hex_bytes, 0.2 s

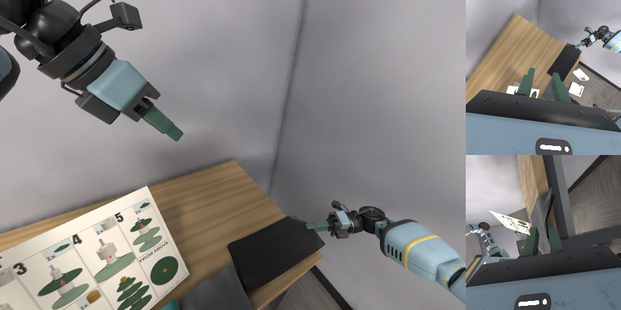R 287 554 326, -96 28 3, 28 95 15, 20. L -118 122 259, 37 83 43, 75 0 -66, 35. Base. Head -6 34. Camera 1367, 0 57 82, 100 0 0

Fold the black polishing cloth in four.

80D7E47F5800800800D18800800800800800800AF8800800800800800
